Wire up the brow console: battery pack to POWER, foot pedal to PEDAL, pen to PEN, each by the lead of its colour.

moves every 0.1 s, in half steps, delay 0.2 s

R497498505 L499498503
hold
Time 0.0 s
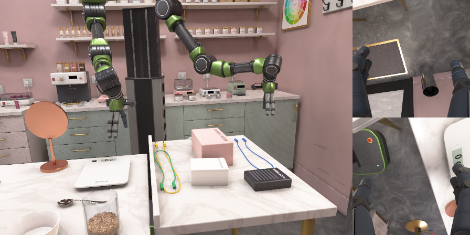C514 R434572504500600500484500401126t500425646i512574647m488574647e404492565 L611566554500600500515500599126t500575645i512426647m488426647e536508585

hold
hold
R499498503
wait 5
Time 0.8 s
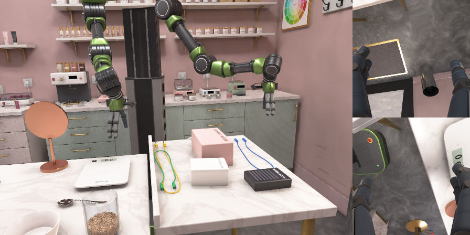C514 R435572503500600500484500401126t500425646i512574647m488574647e404492565 L611566554500600500515500599126t500575645i512426647m488426647e536508585

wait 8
R497498503497500499500t500501500i500499500m500499500 L494496502t500499500i500501500m500501500
R494498495491502497500t500509500i500491500m500491500 L478494505494504495500t500491500i500509500m500509500
R492500488484504495500t500512500i500488500m500488500 L456492506491510490500t500488500i500512500m500512500
R488502481477506495500t500511500i500489500m500489500 L423490508488518487500t500489500i500511500m500511500
R483500480475508493500t500510499i500490499m500490499 L392484509485528486500t500489500i500511500m500511500
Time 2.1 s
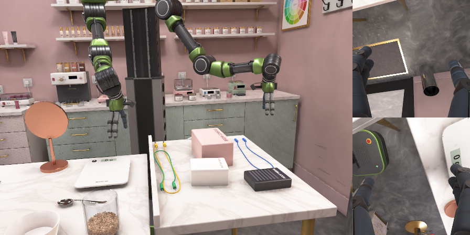C514 R434572502501600495483495402111t500435646i512563647m488563647e403495567 L607565554503600497518502598112t500565646i512436647m488436647e533511587

R468496485473510494500t500511500i500489500m500489500 L359480511486536488500t500489500i500511500m500511500
R452492494471512495500t500511500i500489500m500489500 L334476513486544490500t500489500i500511500m500511500
R432486505472514496500t500512500i500488500m500488500 L321474513490552495500t500489500i500511500m500511500
R414480515470518497500t500511497i500489496m500489496 L315474513493556498500t500489497i500511496m500511496
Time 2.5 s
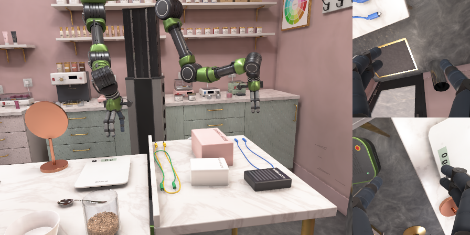C514 R430572499504598482479484404089t500446646i512552647m488552647e399503574 L589563555508599490534507594089t500554646i512448647m488448647e512522598

R400474523472520498500t500511492i500489491m500489491 L313474513497562503500t500489493i500511492m500511492
R390470531473524500500t500513485i500487485m500487485 L313474513499566504500t500488486i500513485m500513485
R385468535477526501500t500512487i500489488m500489488 L313474511502572506500t500488486i500512487m500512487
R384468537477526501500t500511491i500489492m500489492 L315474511504576507500t500489491i500511492m500511492
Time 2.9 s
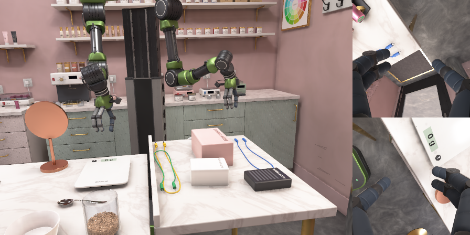C514 R416568501502594467469469410058t500462638i512536638m488536638e390514588 L560559556504599485562509578059t500539639i512463639m488463639e492527613

R384468537479528500500t500510496i500490497m500490497 L316472510506580506500t500489496i500510497m500510497
R383466535480528502500t500506499i500494499m500494499 L321472511506584506500t500490499i500506499m500506499
R383464535478530503500t500505500i500495500m500495500 L328474508506588506500t500494500i500505500m500505500
R384464533478530503500t500505500i500496500m500496500 L335476509504588507500t500499500i500501500m500501500
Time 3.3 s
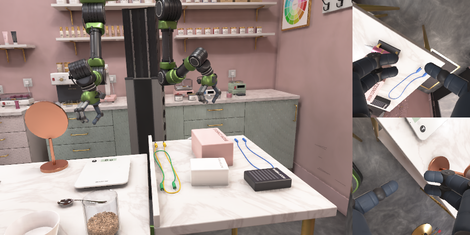C514 R395562506496589455454458421032t500475629i512524630m488524630e383521601 L527554558495599489591509540031t500524630i512476631m488476631e483526630

R384462533478530503500t500506497i500495498m500495498 L343476508504590507500t500494496i500506498m500506498
R384462533478530503500t500502500i500498500m500498500 L350478510504590505500t500498500i500503500m500503500
R387460534478530503500t500507497i500495498m500495498 L354478509504590505500t500494497i500504498m500504498
R387460534478530503500t500499501i500501501m500501501 L356478508503590503500t500501502i500499501m500499501
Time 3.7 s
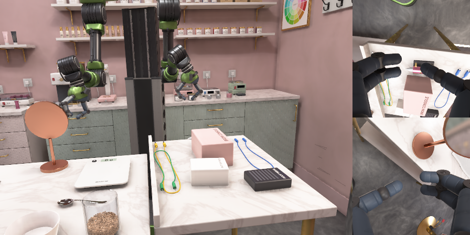C514 R379557510488584447444450434023t500480628i512520630m488520630e379524612 L505551559490599494599510500023t500520628i512480630m488480630e487524643

R388460536480530502500t500498501i500501501m500501501 L358478508501590504500i500500501m500500501
R388460536480532504500 L358478508499590503500
R388460536480532504500 L354476509497588505500
R388460538480530504500 L347476509497588505500
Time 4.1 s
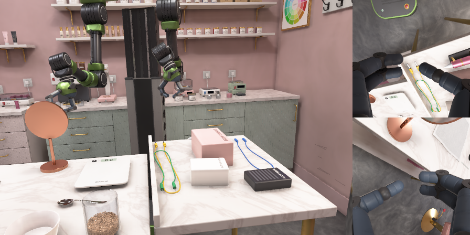C514 R361551515478577441435443450023t500479629i512520630m488520630e377526620 L483547560488599501588511453024t500521630i512480631m488480631e497523644

R388460538483530505500 L342474511495588506500
R389460540483530505500 L334472511495590504500
R389460542483530505500 L324470514493588504500
R390462543483528505500 L318468514494586506500
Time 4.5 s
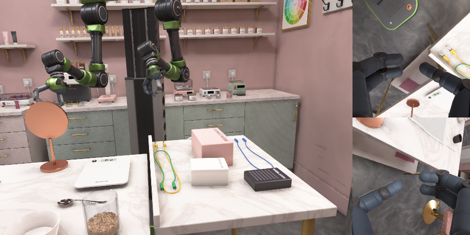C514 R343545521466571438430437467024t500479629i512520631m488520631e376527625 L459543561488599505556511418024t500521630i512480631m488480631e502525635

R391462545483528505500 L312466516492582507500
R391462545485528507500 L310464516492578507500
R391460547485528507500 L310464516493572504500
R393460547485526507500 L310464516492568502500
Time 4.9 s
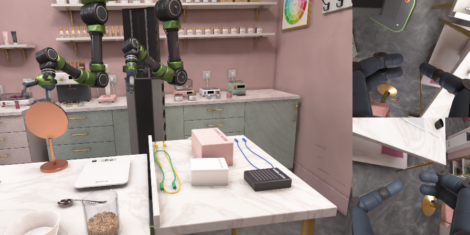C514 R325539527455564438427433484024t500479629i512520631m488520631e376527628 L431538563489599506514507401024t500521630i512480631m488480631e494527621

R394460549485526507500 L310462516494564502500
R394460550488526508500 L309462519494560500500
R398462549488524508500 L311460518495556497500
R404464549490522507500 L313460518496554493500
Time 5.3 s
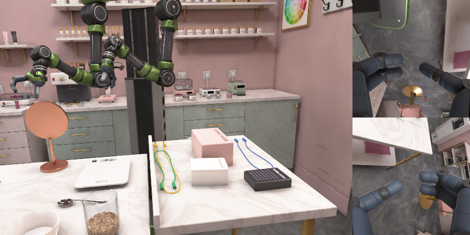C514 R305532536443557441429430501024t500479629i512520631m488520631e374527628 L398532565492599506475504403024t500521630i512480631m488480631e474526610

R418468545492520507500 L323462517497548490500
R431472539492518507500 L337464516496544489500
R445476530494514506500 L366470513497534490500
R459480523495510506500 L398476509499526492500
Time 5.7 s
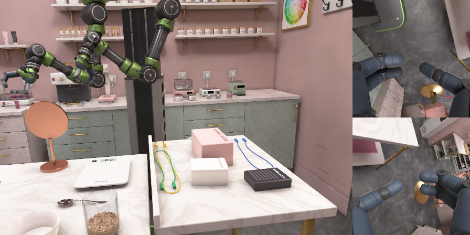C514 R293528542436553444431428511024t500479629i512520631m488520631e372527627 L374528567498600505453504412024t500521630i512480631m488480631e451518604

R476486516497506503500 L435484508501516496500
hold
L490494503500504500500
hold
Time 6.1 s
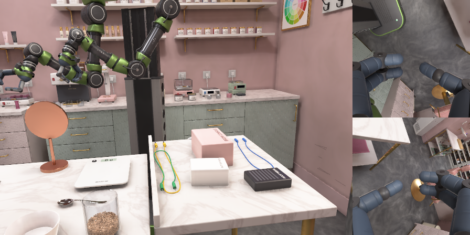C514 R287525544433550446433427515024t500479629i512520631m488520631e370526626 L360525569503600505443506418024t500521630i512480631m488480631e440512602

L501498502
hold
hold
hold
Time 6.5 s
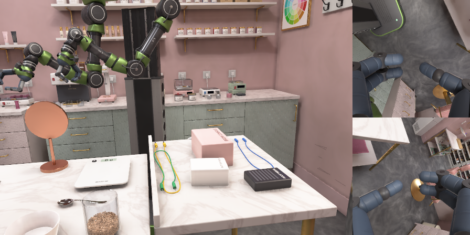C514 R287525545432550446434427516024t500479629i512520631m488520631e370526626 L360525569503600505443506418024t500521630i512480631m488480631e440512602

R503498503 L503498503
R506496505
L505498503
hold
hold
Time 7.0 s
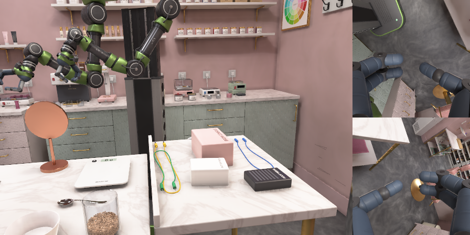C514 R287525545432550446434427516024t500479629i512520631m488520631e371526627 L360525569503600505443506418024t500521630i512480631m488480631e440512602

hold
hold
B499504499
B497512498
R505496503 B494521496
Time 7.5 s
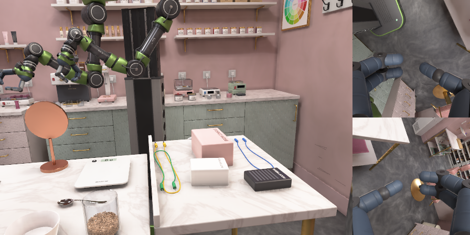C514 R287525545432550446433427516024t500479629i512520631m488520631e371526627 L360525569503600505443506418024t500521630i512480631m488480631e440512602

B492529495
B490537494
B489544492
B487550491
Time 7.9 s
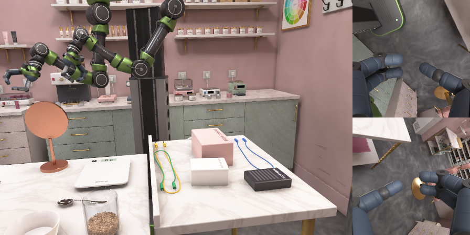C514 R300525549431550447434427517024t500479629i512520631m488520631e383527629 L374525572503600505441506419024t500521630i512480631m488480631e452512604

B486555490
B485560489
B484563488
B483566488
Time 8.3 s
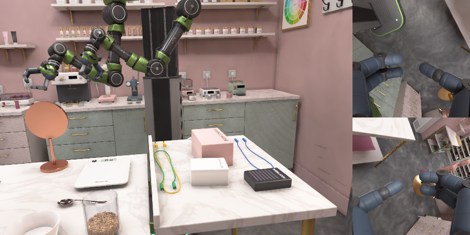C514 R319525555430550449434427519024t500479629i512520631m488520631e407526633 L393525575503600505439506421024t500521630i512480631m488480631e475512605

B483568488
B483569487
B483568487
B483566488
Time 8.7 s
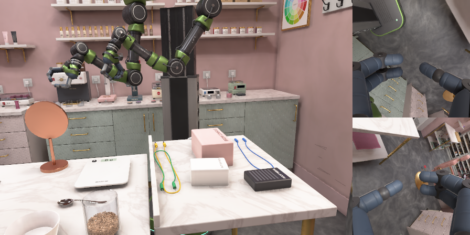C514 R350525563428550452435427521024t500479629i512520631m488520631e436526636 L425525580503600505436506424024t500521630i512480631m488480631e503512606

B484563489
B485559489
B486554490
B487549491
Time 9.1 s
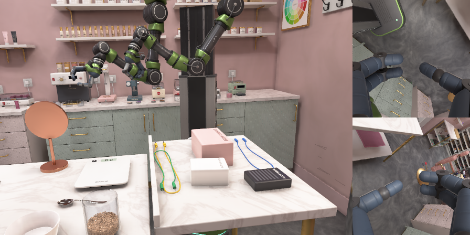C514 R372525568426550454436427523024t500479629i512520631m488520631e464526639 L447525583504600505433506426024t500521630i512480631m488480631e530512606

B488542492
B490535494
B493528495
B495520496
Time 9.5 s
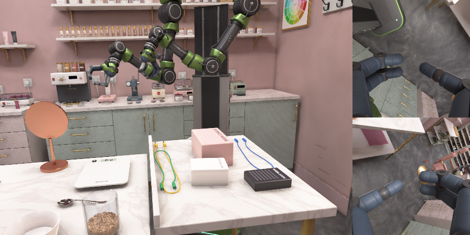C514 R390525571425550456437427525024t500479629i512520631m488520631e483526640 L466524584503600505432506427024t500521630i512480631m488480631e548512606

B497511498
B499505499
B500505496
B499511489
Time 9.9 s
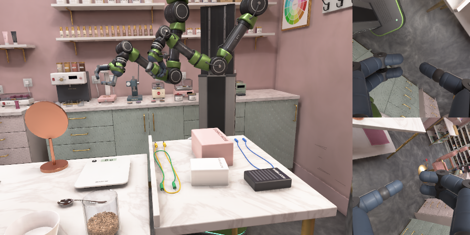C514 R395525572425550457437427525024t500479629i512520631m488520631e490526640 L471525585503600505431506428024t500521630i512480631m488480631e554512606

B498519483
B497527477
B496534472
B496540466
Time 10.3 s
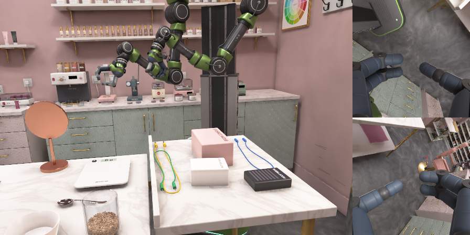C514 R397525579423550460438427528024t500479629i512520631m488520631e497527642 L474525588504600504428506431024t500521630i512480631m488480631e560512605

B496545461
B496550456
L498500501 B496555451
B496560447
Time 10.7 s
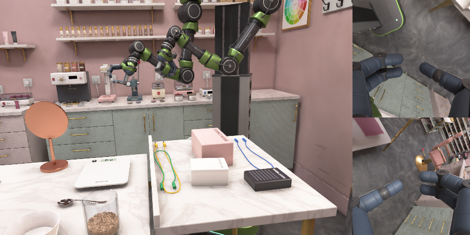C514 R410525593419550469442427535024t500479629i512520631m488520631e515526645 L487525593504600504420506440024t500521630i512480631m488480631e573512600

B496564445
B495567442
B495569440
B495571438
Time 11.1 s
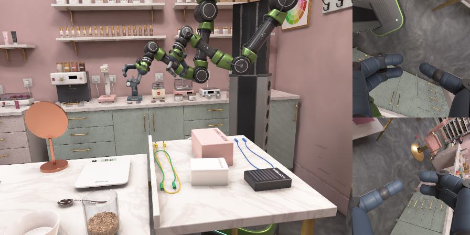C514 R432525613415550485449427546024t500479629i512520631m488520631e541526645 L508525599505600503410506456024t500521630i512480631m488480631e591512591

B495572437
B495572437
B496572437
B496571438
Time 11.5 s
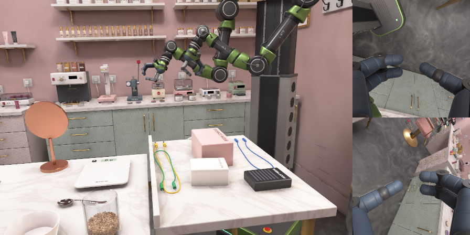C514 R454525628413550499457427553024t500479629i512520631m488520631e571526640 L527525601505600502404506471024t500521630i512480631m488480631e610512578

B495569440
B495566442
B496563445
B496559448
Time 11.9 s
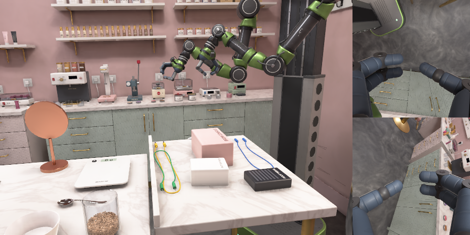C514 R481525638415550515468427560024t500479629i512520631m488520631e598526629 L548525599506600501401506489024t500521630i512480631m488480631e625512561

B496555452
B496550456
B496545461
B496538467
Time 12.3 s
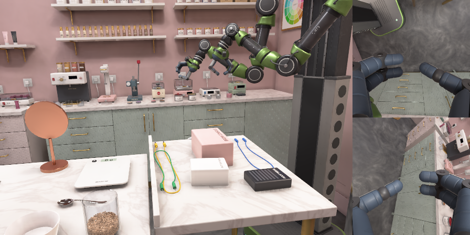C514 R504525644418550528477427564024t500479629i512520631m488520631e617526618 L563525595506600500400506504024t500521630i512480631m488480631e634512546

B497532472
B497525478
B498519483
B498512490
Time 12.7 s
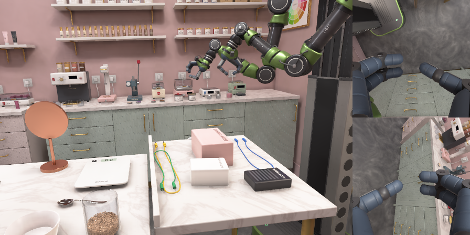C514 R518525645421550535483427566024t500479629i512520631m488520631e629526609 L573524591506600500401506513024t500521630i512480631m488480631e639512537

B499507498
B501510505
B504521511
B507535517
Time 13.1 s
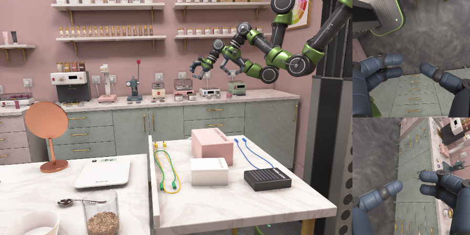C514 R521525646421550536484427567024t500479629i512520631m488520631e631526606 L575524592505600499401506515024t500521630i512480631m488480631e640512533

B509547523
B511554525
B513558526
B515558525
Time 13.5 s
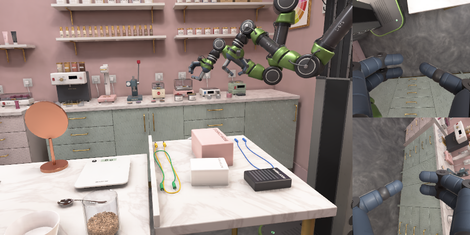C514 R517524616419550530480427565024t500479629i512520631m488520631e631527584 L575524565506600500400506508024t500521630i512480631m488480631e645513510

B515553524
B512546522
B508535518
B505522512
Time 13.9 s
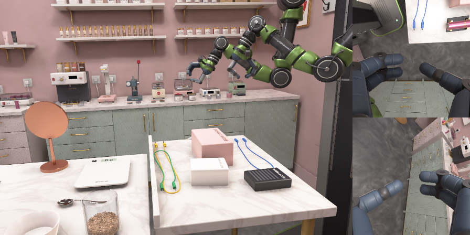C514 R515524578417550525475427563024t500479629i512520631m488520631e633527555 L576524531506600501400506501024t500521630i512480631m488480631e652514483

B502509505
hold
hold
hold
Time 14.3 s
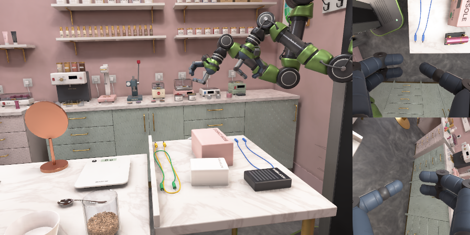C514 R515525570417550523474427563024t500479629i512520631m488520631e633527548 L578524525506600500400506499024t500521630i512480631m488480631e653514477

hold
hold
hold
hold
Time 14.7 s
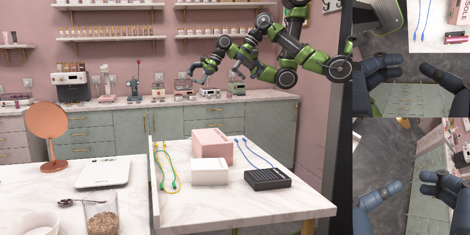C514 R516524569416550523474427563024t500479629i512520631m488520631e633527548 L578524524506600501400506499024t500521630i512480631m488480631e654514476

hold
hold
hold
hold
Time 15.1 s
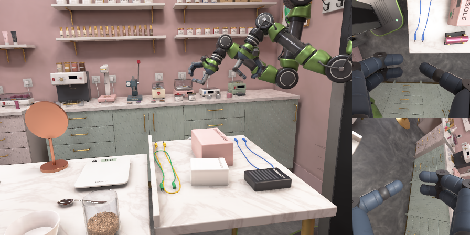C514 R515525570416550523474427563024t500479629i512520631m488520631e633527548 L577524525506600500400506499024t500521630i512480631m488480631e654514476

hold
hold
R504502499 L504504499
R502512499e480510510 L504512499e481494527
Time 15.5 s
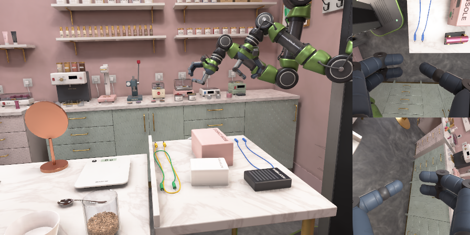C514 R516524570416550523474427563024t500479629i512520631m488520631e633527548 L578524524506600500400506499024t500521630i512480631m488480631e654514476

R502528499e480526510 L503528497e481510525
R503546497e482542508 L503546497e483526524
R503560497e483550507 L503560497e485536524
R503568495e485554507 L503568497e486540521
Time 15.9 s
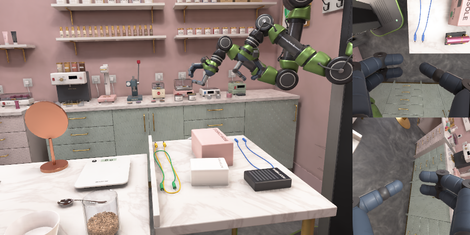C514 R516528570416550523474427563024t500479629i512520631m488520631e633530548 L578528524506600500400506499024t500521630i512480631m488480631e654518476

R501566496e483554507 L503566497e484540522
R501560496e482554508 L501562497e483540524
R501556497e480554509 L501558497e481538525
R501556497e480554509 L501558497e481538525
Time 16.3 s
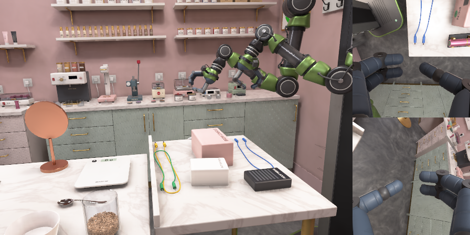C514 R516538570416550523474427563024t500479629i512520631m488520631e634539548 L578538524506600500400506499024t500521630i512480631m488480631e654527476

R501556497e480554509 L503556497e481538525
R503556495e482554508 L503558497e483538524
R503556495e482554508 L503558497e483538524
R503556495e482554508 L503558497e483538524
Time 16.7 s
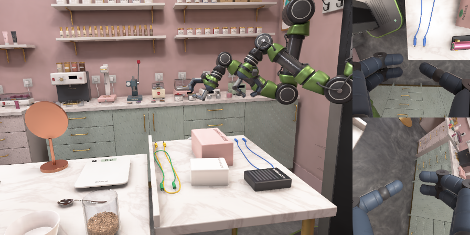C514 R516548570416550523474427563024t500479629i512520631m488520631e634548548 L578548524506600500400506499024t500521630i512480631m488480631e654535476

R501554497e480554509 L501556497e481538525
R501550497e478554509 L501550497e479538526
R501538497e474550510 L501538497e477530528
R501524497
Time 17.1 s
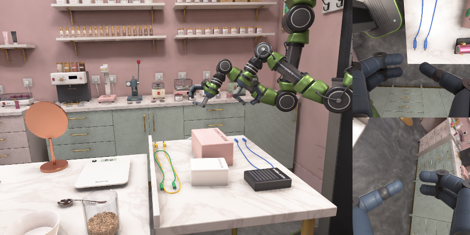C514 R516556570416550523474427563024t500479629i512520631m488520631e633557548 L578555524506600500400506499024t500521630i512480631m488480631e654544476

hold
hold
L503504497
hold
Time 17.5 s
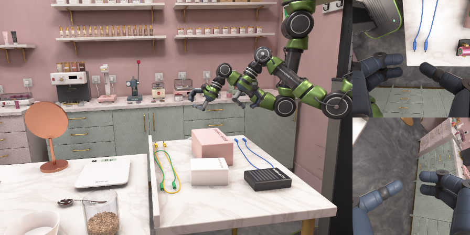C514 R516558570416550523474427563024t500479629i512520631m488520631e632561548 L578558524506600500400506499024t500521630i512480631m488480631e653548477

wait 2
L502524499
L501548504
L498584507
L497610511499498503500
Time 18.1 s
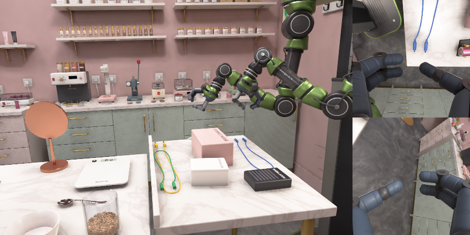C514 R516558570416550523474427563024t500479629i512520631m488520631e633561548 L578561525506600500400506499024t500521630i512480631m488480631e654549476

L497626511
L497628511
L499610509
L500586506
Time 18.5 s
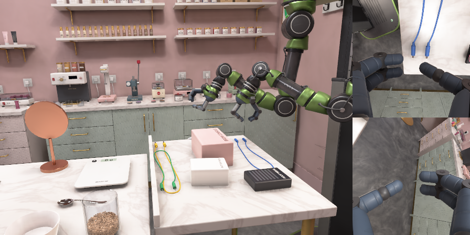C514 R516558570416550523474427563024t500479629i512520631m488520631e633561548 L577581527505600500400505498024t500521630i512480631m488480631e659551474

L501552504
L503528501
hold
hold
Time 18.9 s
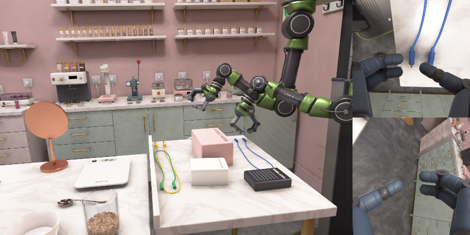C514 R516558570416550523474427563024t500479629i512520631m488520631e633561548 L577589528505600500400505498024t500521630i512480631m488480631e660552473

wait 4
L501502496
hold
hold
hold
L503520497501500497500
L505536496
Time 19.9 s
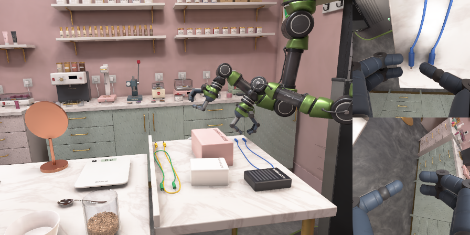C514 R516558570416550523474427563024t500479629i512520631m488520631e633561548 L576589528505600500400505498024t500521630i512480631m488480631e660552472

L505546496
L506546498
L504542499
L503538497
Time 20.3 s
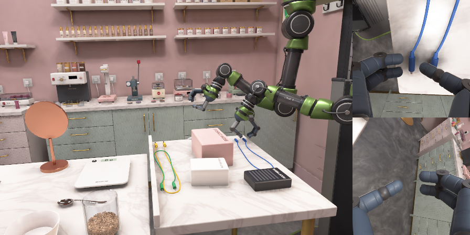C514 R516558570416550523474427563024t500479629i512520631m488520631e633561548 L577595528506600500400506498024t500521630i512480631m488480631e661553472

L503526497
L503516497
hold
Lt500502501
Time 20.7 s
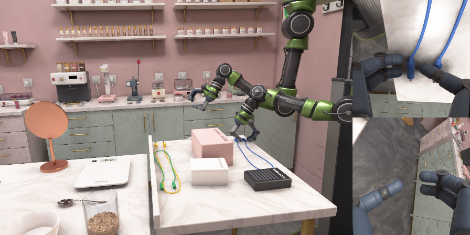C514 R516558570416550523474427563024t500479629i512520631m488520631e633561548 L577599528505600500400505498022t500520628i512480631m488480631e661553472

hold
Lt500503502
Lt500499502i500504500m500504500
Lt500497502i500505500m500505500
Li500505500m500505500
Lt500497501i500505500m500505500
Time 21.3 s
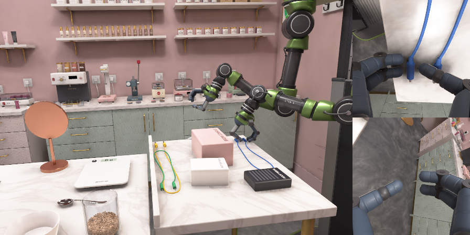C514 R516558570416550523474427563024t500479629i512520631m488520631e633561548 L576599528505600500400505498020t500519628i512482631m488482631e662553472

Lt500497501i500505500m500505500
Lt500497501i500505500m500505500
Lt500497502i500505500m500505500
Lt500497502i500505500m500505500
